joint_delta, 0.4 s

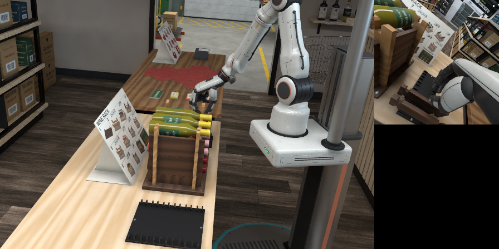R joints 69 14 134 70 36 -132, 335 -362 162, 4 1 -100, 96 -28 3, 16, tips 21 49 176, 33 86 178, 9 86 177, -14 57 93, -31 56 84. Torso joints 584. Base. Camera 796 1380 897, -20 -89 -41, -98 19 6

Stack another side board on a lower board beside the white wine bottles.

R499529502567478441504t500498501i500501500m500501500r500500501l500500501 B500500500
